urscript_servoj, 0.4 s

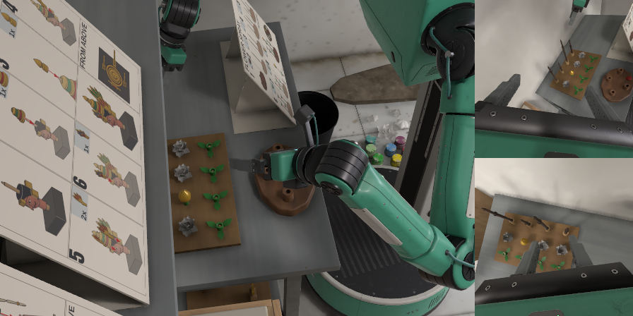R joints 103 35 -118 102 69 -52 -117, 677 -145 339, 46 11 -88, 24 -97 0, 50. L joints 26 45 10 121 -91 90 -49, 533 309 522, 48 -69 -55, -87 -25 -43, 110. Torso joints 783. Camera 728 1007 1467, -13 -60 -79, -96 27 -5
servoj([1.7982, 0.6162, -2.0585, 1.7783, 1.2095, -0.9030, -2.0389]) # right
rq_move(139) # right
servoj([0.4608, 0.7825, 0.1694, 2.1155, -1.5919, 1.5660, -0.8546]) # left
rq_move(0) # left
set_torso([0.783])

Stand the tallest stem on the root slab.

servoj([1.6958, 0.4486, -2.0615, 1.5838, 1.1930, -0.8508, -2.0205]) # right
rq_move(162) # right
servoj([0.4614, 0.7830, 0.1704, 2.1169, -1.5903, 1.5664, -0.8531]) # left
